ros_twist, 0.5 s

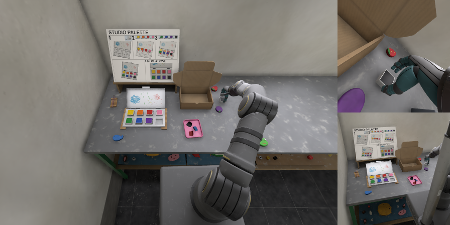R 630 -222 39, 0 0 -100, 100 -9 0, 50, tips 13 8 104, 18 71 105, 3 71 106. Base. Head -1 54. Camera 13 156 732, 59 -1 -81, -2 -100 0

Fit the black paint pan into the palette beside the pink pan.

twist: {linear: {x: 0.000, y: -0.001, z: -0.017}, angular: {x: 0.00, y: 0.00, z: 0.00}}
gripper: {position: 0.044}
thumb: {thumb_x: 0.000, thumb_y: 0.008, thumb_z: 0.000}
index: {index_x: 0.000, index_y: -0.009, index_z: 0.000}
middle: {middle_x: 0.000, middle_y: -0.008, middle_z: 0.000}
cmd_vel: {linear: {x: 0.000, y: 0.000}, angular: {z: 0.000}}
head: {pan: 0.00, tilt: 0.00}
